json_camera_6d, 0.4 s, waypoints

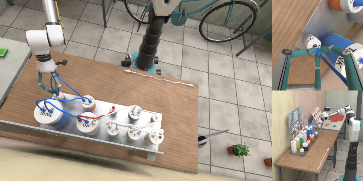R -447 4 798, -12 74 66, -5 66 -75, 9, tips 0 -9 198, 11 6 199, -9 6 199. Base. Camera 909, 13 -38 -92
{"arm": {"position": [-0.447, 0.004, 0.798], "rotation": [0.991, 0.122, 0.045, -0.047, 0.656, -0.753], "gripper": 0.009, "thumb": [0.000, -0.009, 0.198], "index": [0.011, 0.006, 0.199], "middle": [-0.009, 0.006, 0.199]}, "base": [0.000, 0.000, 0.000]}

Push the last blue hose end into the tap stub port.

{"arm": {"position": [-0.448, 0.008, 0.800], "rotation": [0.991, 0.124, 0.046, -0.047, 0.654, -0.755], "gripper": 0.006, "thumb": [0.000, 0.003, 0.193], "index": [-0.012, -0.003, 0.189], "middle": [0.013, -0.004, 0.189]}, "base": [0.000, 0.000, 0.000]}
